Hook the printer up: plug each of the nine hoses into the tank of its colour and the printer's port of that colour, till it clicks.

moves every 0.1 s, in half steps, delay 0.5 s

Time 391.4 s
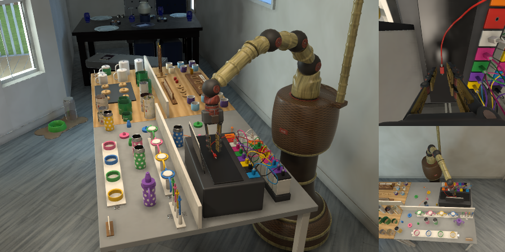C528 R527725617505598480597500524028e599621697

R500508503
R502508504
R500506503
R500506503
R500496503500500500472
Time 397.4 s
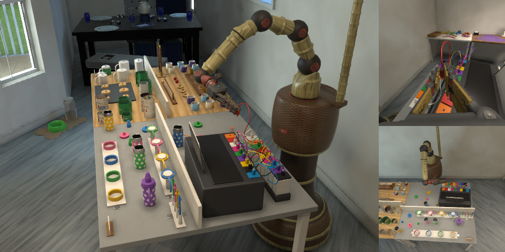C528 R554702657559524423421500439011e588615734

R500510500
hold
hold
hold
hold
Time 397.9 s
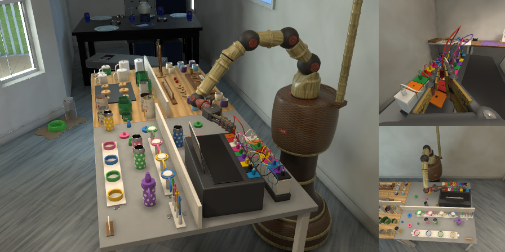C528 R550722656560520422421499439011e579632732

R504498498
R505498496
hold
hold
hold
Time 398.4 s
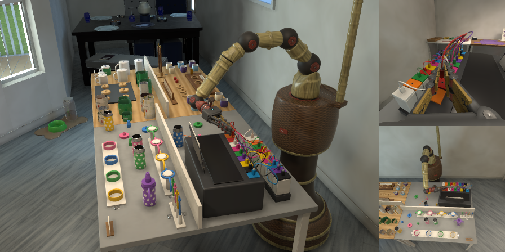C528 R550722656559520422421499439011e579632732

hold
hold
R502498501
R503502502
R503506502
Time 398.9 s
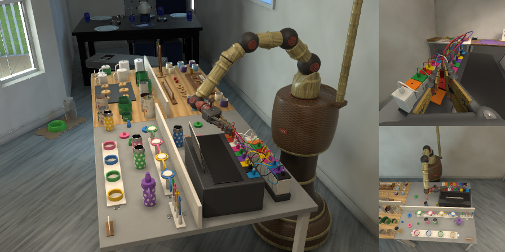C528 R550722656559520422421499439011e579632731

R503508502
R502506501
R503506500
R503506500
R503508500
R503508500502500501500
R504510498
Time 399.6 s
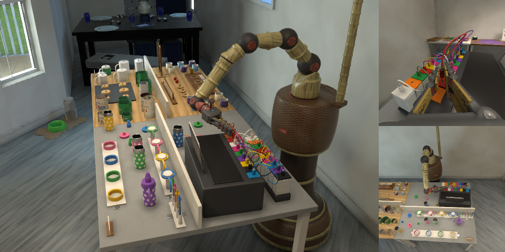C528 R550724656560520422421499439011e578634731

R504510498503502502500
R506514499505502504500
R506518499
R504520498
R504524498
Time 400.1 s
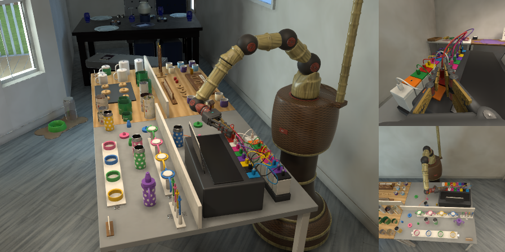C528 R550726656560520422421499439011e578635731

R504526498
R506530499
R506534499
R506530499
R507534497
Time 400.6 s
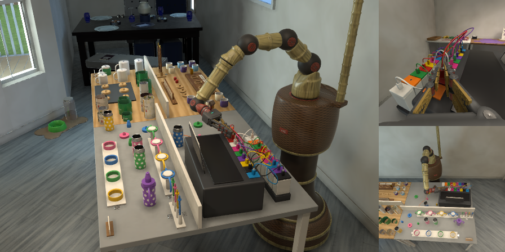C528 R550727656559521422421498439011e577636731

R501498498500500500500
hold
hold
hold
hold
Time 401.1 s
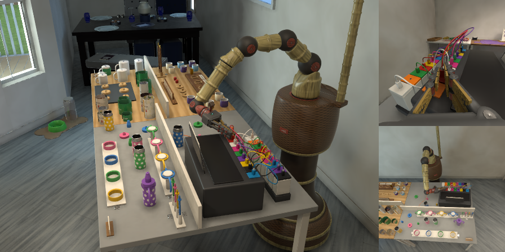C528 R550728656559519422421498439011e576639731

hold
R504496501500500500500
hold
hold
hold
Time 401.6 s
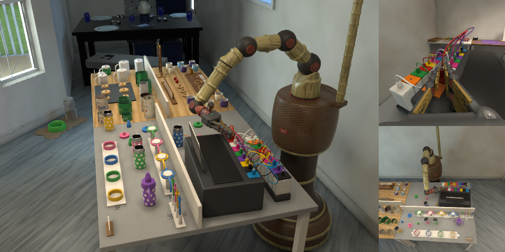C528 R550728656560519422421499439011e577638731

R504496501500500500513
hold
hold
hold
hold
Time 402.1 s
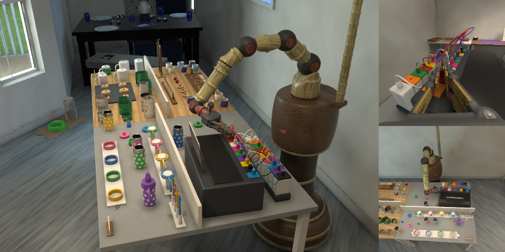C528 R550728656560519422421499439011e577637731

hold
hold
hold
R491472513500502503504
R480442525
R480402528502500504500
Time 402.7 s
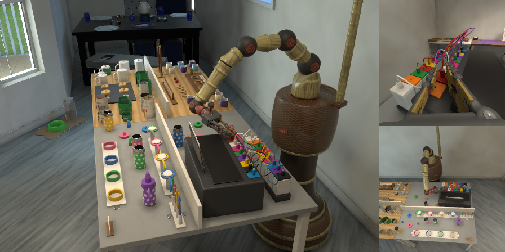C528 R550728656560519422421499438024e577637731

R490382520505500504500
R495362511510504510500
R501360508519506514500
R506368512526510519500
R511386525530514520500
R515422561536518521500
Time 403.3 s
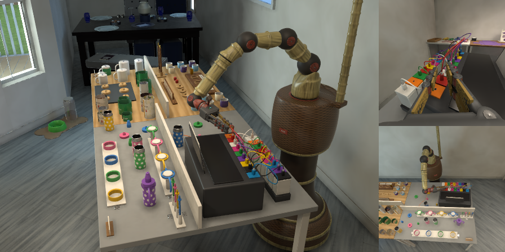C528 R546712661559521422420498439028e581625735

R522464595542520523500
R527518609547522524500
R527558609550524524500
R528582602552524520500
R526588600553524519500
